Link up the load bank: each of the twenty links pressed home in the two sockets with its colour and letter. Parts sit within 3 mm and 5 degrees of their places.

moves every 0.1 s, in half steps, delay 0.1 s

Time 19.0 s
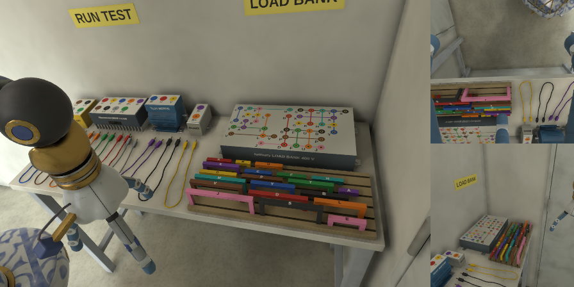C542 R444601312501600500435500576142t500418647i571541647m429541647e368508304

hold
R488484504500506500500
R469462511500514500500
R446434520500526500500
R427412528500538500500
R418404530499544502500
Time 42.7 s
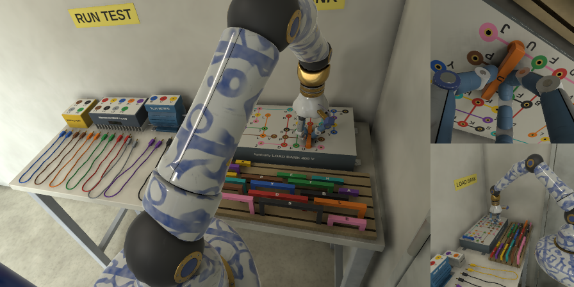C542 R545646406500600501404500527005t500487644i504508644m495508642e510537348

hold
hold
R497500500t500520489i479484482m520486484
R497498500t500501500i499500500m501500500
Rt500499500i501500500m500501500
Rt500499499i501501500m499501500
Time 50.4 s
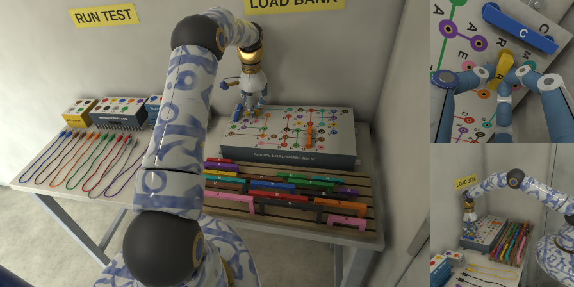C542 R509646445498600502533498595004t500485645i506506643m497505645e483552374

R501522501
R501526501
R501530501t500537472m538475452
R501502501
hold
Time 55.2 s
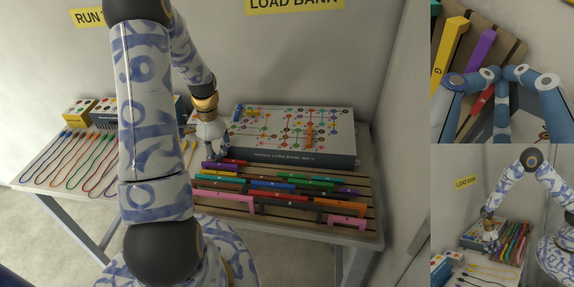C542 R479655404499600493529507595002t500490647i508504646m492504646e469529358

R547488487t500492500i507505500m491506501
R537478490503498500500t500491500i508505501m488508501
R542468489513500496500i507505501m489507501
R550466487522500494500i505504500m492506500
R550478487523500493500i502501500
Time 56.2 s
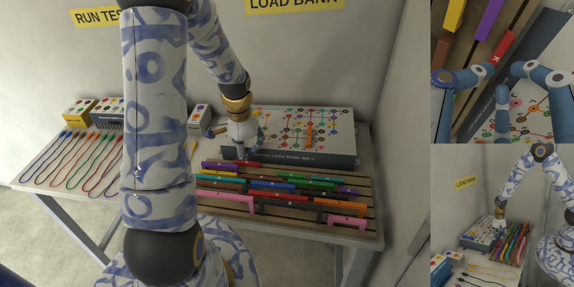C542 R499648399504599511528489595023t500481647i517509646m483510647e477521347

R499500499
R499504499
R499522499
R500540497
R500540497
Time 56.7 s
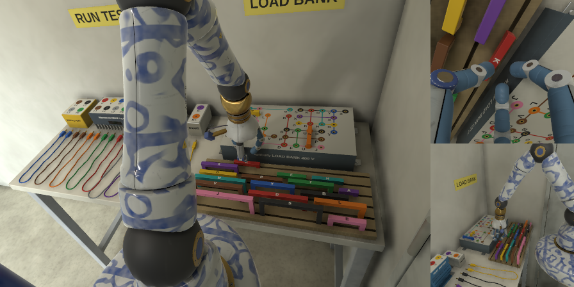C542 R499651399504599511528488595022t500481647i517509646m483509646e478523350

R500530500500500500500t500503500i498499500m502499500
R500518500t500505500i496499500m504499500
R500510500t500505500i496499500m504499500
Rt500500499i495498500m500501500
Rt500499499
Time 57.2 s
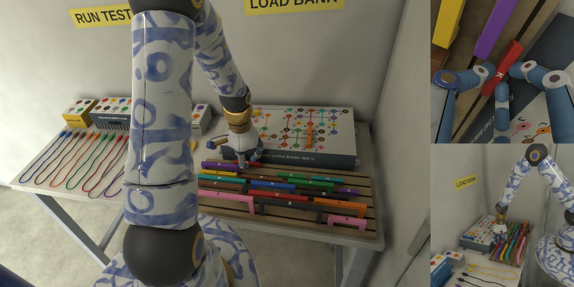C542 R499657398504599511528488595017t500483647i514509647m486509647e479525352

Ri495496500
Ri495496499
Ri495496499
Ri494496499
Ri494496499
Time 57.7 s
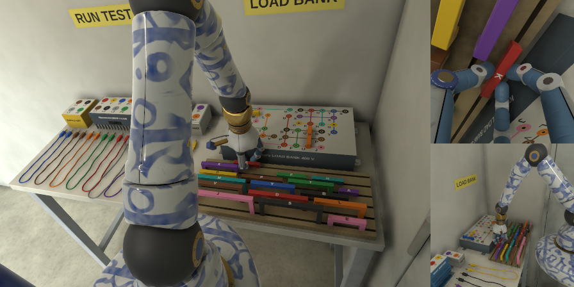C542 R499657398505599511528488595015t500481647i510507648m485508646e479525352

Rt500508497i490493494m508496496
R501494499t500523487i473482476m527485481
R501486499t500535475i462476455m539478462
R500476500t500538470i462475451m536478461
R500468500i463475453m535478461
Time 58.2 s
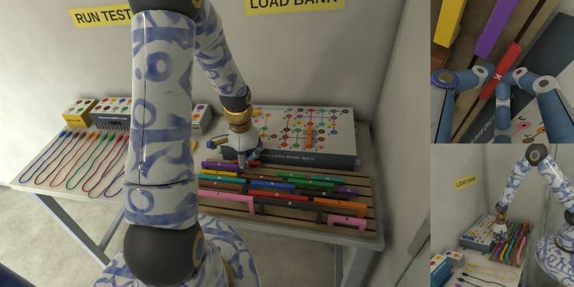C542 R499655398504599511528489595004t500484645i503505645m493506642e478524351

R503452500t500536472
R507440502499496499500t500536473i464474454
R526436514497474500500
R548438529497450500500
R569452543496438498500
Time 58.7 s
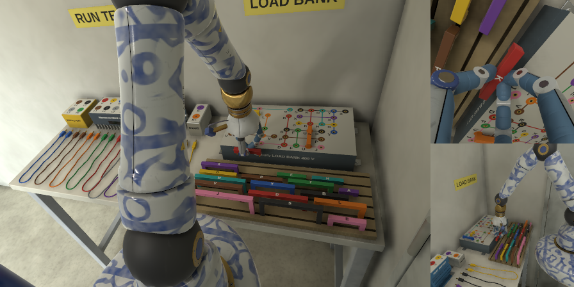C542 R503641400503599510516489598004t500485645i503506645m493506642e480519343

R577470549496436498500
R585484555497436500500
R591492555499436499500
R592498557499434499500
R591504558499434499500i465473454
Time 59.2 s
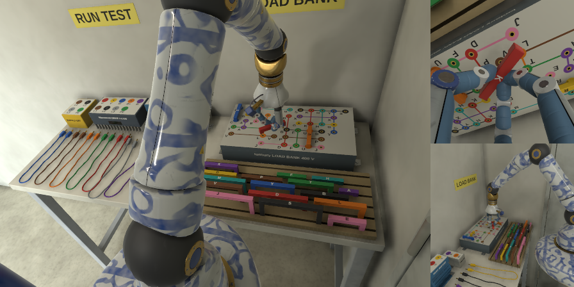C542 R524635414499600507458493591004t500485645i502506645m493506642e496529350

R588508558500436497500
R584510553500436497500
R576514547500434497500
R566516543499436499500
R547518531500448497500
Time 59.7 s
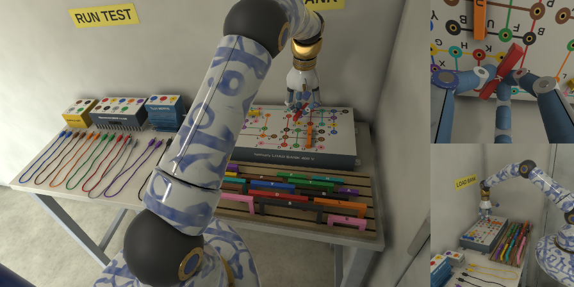C542 R546638427497600503414496551004t500485645i503506645m493506642e511551360

R529516520500460497500
R514508509500478497500
hold
R500500503
hold
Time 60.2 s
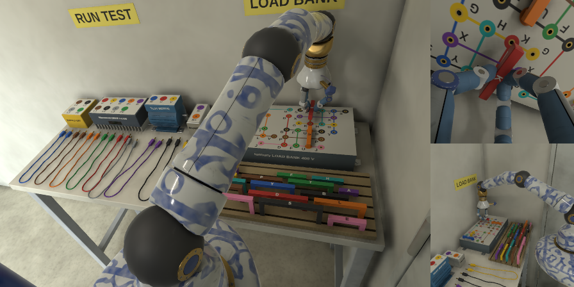C542 R551641431497600501404497528004t500485645i503506645m493506642e513558362

Ri466472454
R500500500500498500500
R500504500499494499500
R499508501497490497500
R499510501497492497500
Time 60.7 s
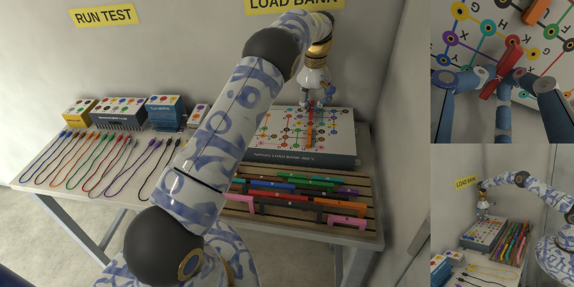C542 R552642431498600500403498526004t500485645i503506645m493506642e513559363

R499510501
R500512500
R499512499
R500514500
R501516501t499536472i466472455
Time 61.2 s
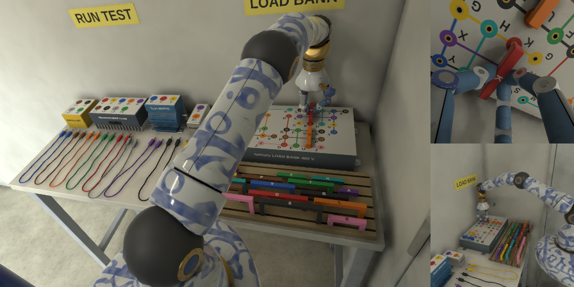C542 R551644431499600499403499523004t500485645i503506645m494506642e513560363

R500514500
R500516500
R500520500
R500522500
R500520500
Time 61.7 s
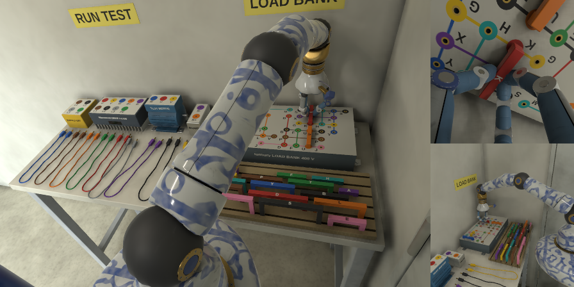C542 R551647431499600499403500523004t500485645i503506645m494506642e513561364

R501524501
R501528501t500536473i463475452
R501502501500500500500
hold
hold
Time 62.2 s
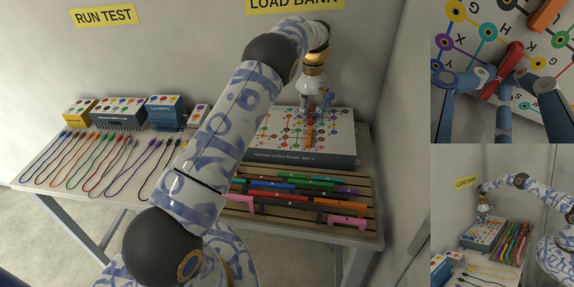C542 R551647431500600499403500523004t500485644i503506644m494507642e513560363

hold
hold
hold
R499502501t500530480i468477464m530480471
R499500501t500512494i485490489m513491491
Rt500499500i500500501m501500500
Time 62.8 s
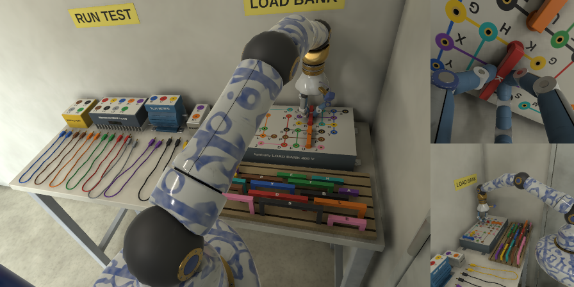C542 R551647431500600499403500523005t500485645i503506645m493506643e513560363

R501500501i501500500m499501500
Rt500499499i501501499
R500500500t500499499i501500498m499501499
R500494500t500497500i502501499m498501500
R500486497m498501500
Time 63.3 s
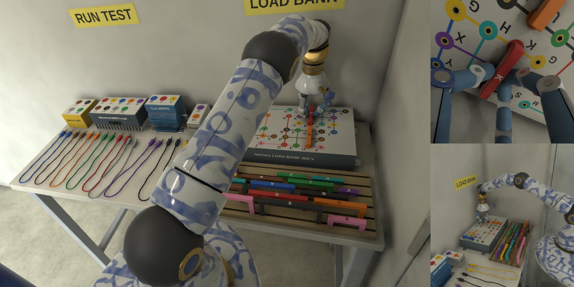C542 R551646431500600499403500523012t500481645i506508645m491508643e513560363

R499476490499508501500t500499500
R498468477497520500500t500499502i510501502m493501504
R499468457496538496500t500498501i507499501m495500503
R499476436493556495500t500503499i500496498m502496499
R500484419493566495500t500500501i503500500m498500500
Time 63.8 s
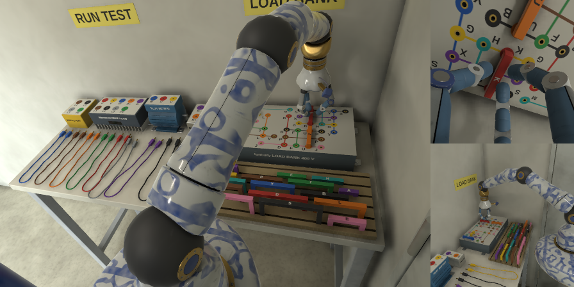C542 R551639422501600497412502548019t500479646i513508645m486508645e511549358

R500492411493568495500t500504499i497498498m504497498
R499498406493568495500t500507497i493496496m508495496
R499502406492566497500t500501501i504502502m497502502
R500506408492566497500t500498502
R500510411493566495500
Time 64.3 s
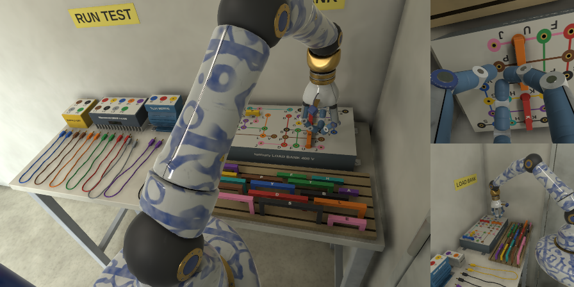C542 R551639398502600491457509590016t500482646i513507645m487507645e506534349

R500514414493568495500
R500518419492568497500
R500524429492566497500
R500532443494562497500
R500534465496546498500
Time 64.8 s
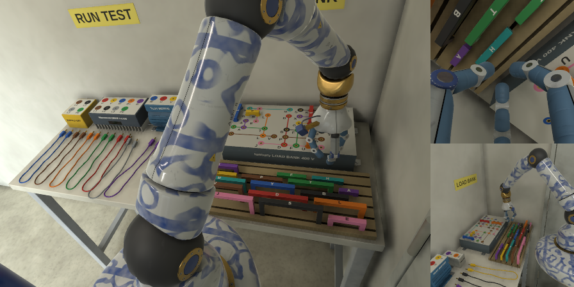C542 R551644378498599486517514598021t500481647i516509647m484509647e503530346

R501534483496524498500
R500522494497510500500
hold
hold
hold
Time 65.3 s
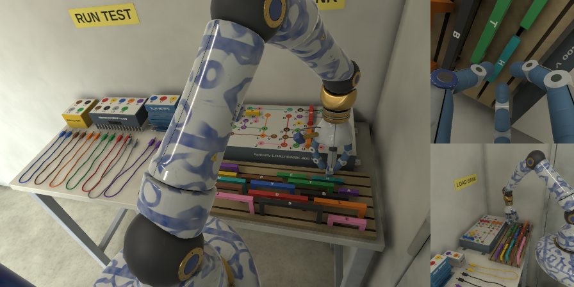C542 R551649375497599485529515595021t500481647i516509647m484509647e505532348

R501520499
R502540496500498500500
R501540499
R500528500t500503500i497498500m502499500
R501516501t500505500i495497500m504498500
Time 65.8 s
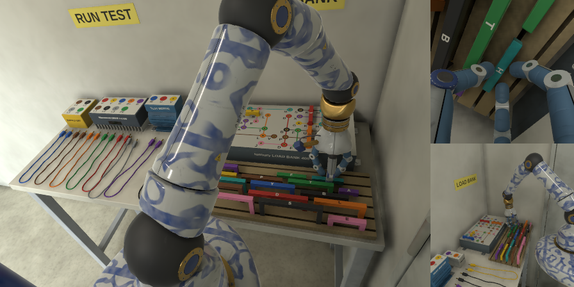C542 R551656375497599485528516595021t500481647i516509647m484509647e507536350

R501510504t500501500
R501504504i495497500m504497500
Ri495497499m504497500
Ri495497499m504497500
Rt500501499i494496499
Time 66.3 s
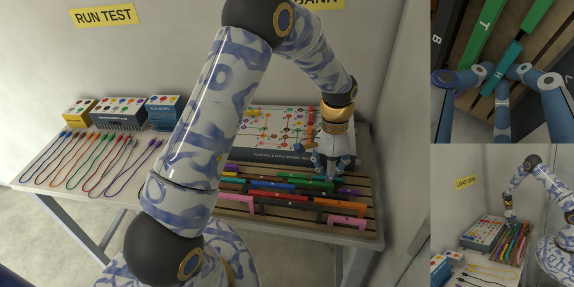C542 R552657375497599485528515595013t500481647i510506647m489506647e508537351

Rm500500499
Ri495496499
Rt500518492i482489487m519489487
Rt500532481i467480467m535480469
R500494500t500540469i460475447m541476452
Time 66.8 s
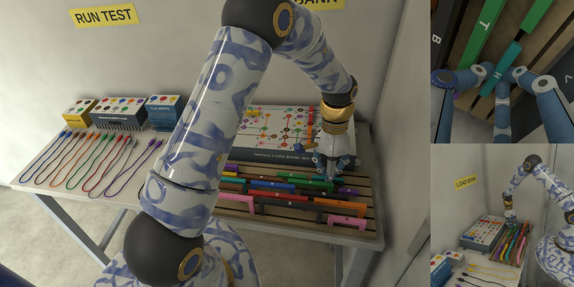C542 R552658375497599485528515595005t500482647i505504646m494505644e508537351

R500484500t500539470i461476450
R500476500
R501468501t500537472m538476454
R501454507500498500500
R502444514500492500500
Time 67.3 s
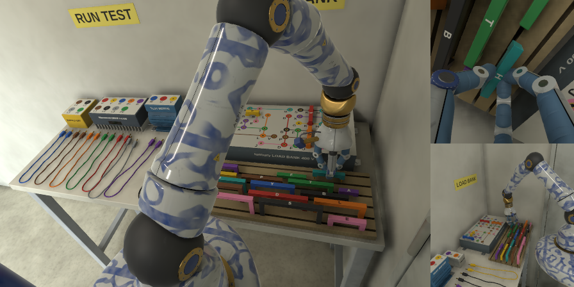C542 R552650376497599485527515595004t500484645i504505646m495505644e505533348

R504444534501470501500
R507450556503448503500
R509462570504438502500
R509474578504436502500
R512484584504438502500
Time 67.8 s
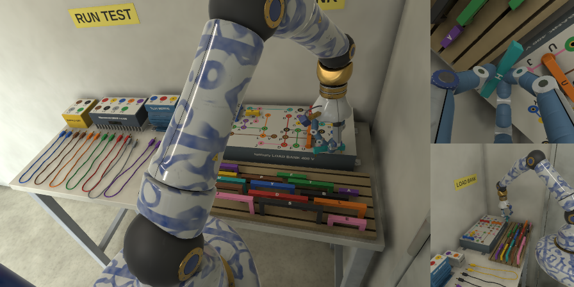C542 R554639391502599487484513598004t500484645i504505646m495505644e505533349

R513492588504438502500
R513496586504438502500
R512498584504436502500
R512502584504436502500
R513506580506436500500
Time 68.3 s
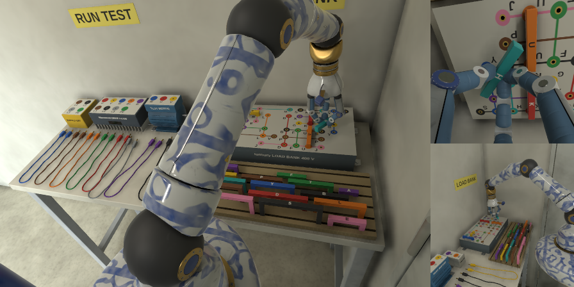C542 R557638414506599491432510572004t500484645i504505646m495505644e510546357

R511508571507438502500
R509510560506440503500
R508514544504448502500
R507516529504460499500
R504508513503478500500
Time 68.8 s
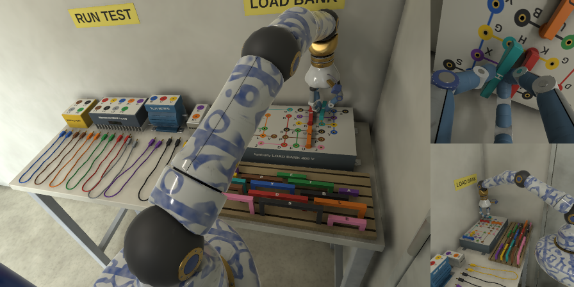C542 R559641429507600498405507531004t500484645i504505646m495505644e513559363

R501502504503492500500
hold
hold
hold
R499504499503498506500
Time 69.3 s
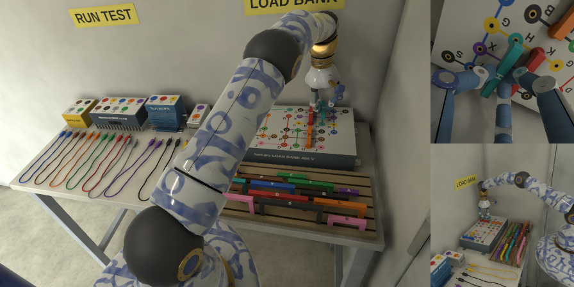C542 R560641429507600499404507527004t500484645i504505646m495505644e514559362

R499506496507498510500
R500510497505498509500
R501510499
R499512501
R500510500
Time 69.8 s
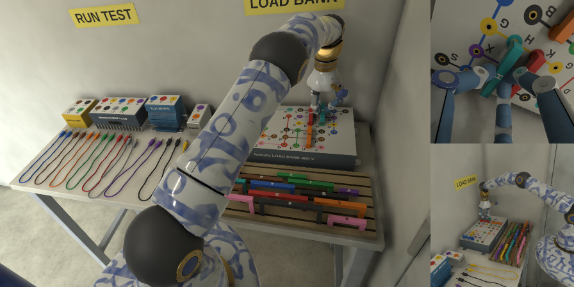C542 R559644429502600502403501526004t500484645i504505646m495505644e516560361

R500514500
R500516500
R500516500
R501518501
R501522501m538475454
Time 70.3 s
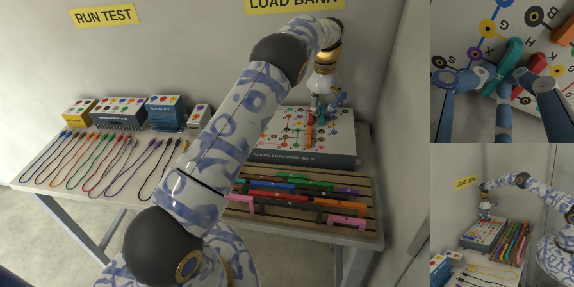C542 R559645429502600502403501526004t500485645i504505646m495506644e516561361

R501524501
R501528501
R500526500
R501530501
R503502503
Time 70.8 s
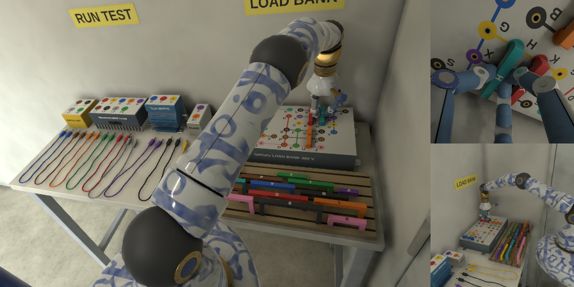C542 R559647429502600503403502526003t500485645i504506645m495506644e516561361

R500502503
hold
hold
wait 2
R499502501t500527483i469479468m530480471
R499500501t500508496i489493493m510493494
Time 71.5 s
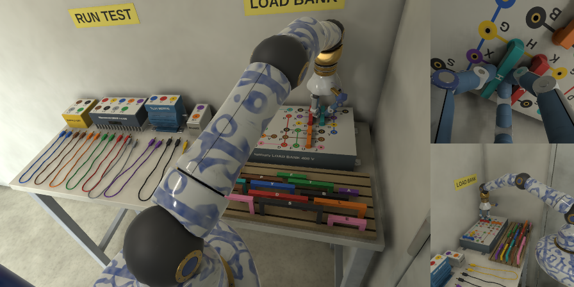C542 R559646429502600502403501526004t500485645i504506646m495506644e516561361

Rt500499500i500501500m500500501
Rt500499500i501501500m499501500
Rt500499499m499501499
R501500501t500499499i501500499m498501499
R500494500t500495500i506502499m493503500
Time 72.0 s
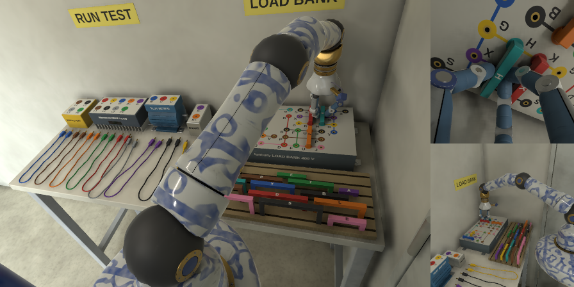C542 R559646429502600502403501526010t500481645i507508647m493507645e516561361

R499486499t500493501i511504500m491503501
R495474491i511504500m491503501
R487466480500502500500t500501501i506501501m495500502
R468470453500508500500t500503501i501499500
R454476428497520500500t500504501
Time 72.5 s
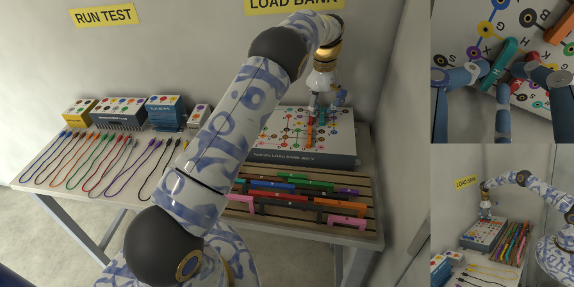C542 R557641426502600502404501527027t500476646i517511646m483510646e514551357

R447484418496538498500t500500501
R447494421493556498500t500506498i492495497m508495497
R450500424490564498500t500503500i500500501m501500500
R454502428490566498500t500506498i496497498m505497497
R456506434492568500500t500499500i504502501m496502501
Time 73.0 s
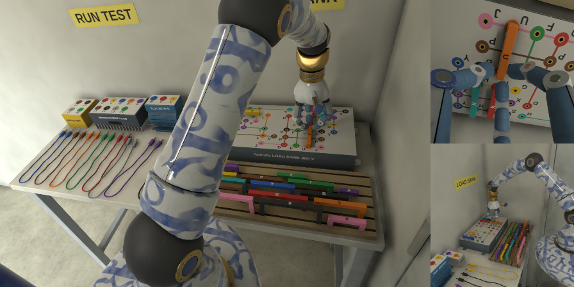C542 R544638405504600497424505565017t500482646i514508646m487508646e503531348

R460508439492568500500t500499501m497502501
R464510443492566497500t500498501
R466512447492564497500
R470514452493566498500
R474516456492566500500
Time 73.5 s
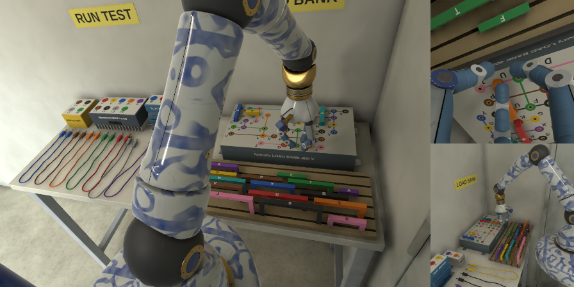C542 R534641390502599490476510597021t500481647i517509646m484509646e495525346

R478522464492566500500
R482526471493562498500
R488530481496544498500
R493530490497524500500
R497518497497510500500
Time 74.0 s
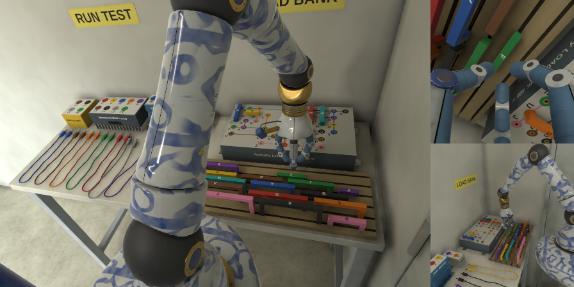C542 R529647382497599485526515595022t500481646i517509646m484509646e494527349

R500506500
hold
hold
R499522501
R499542501503498500500
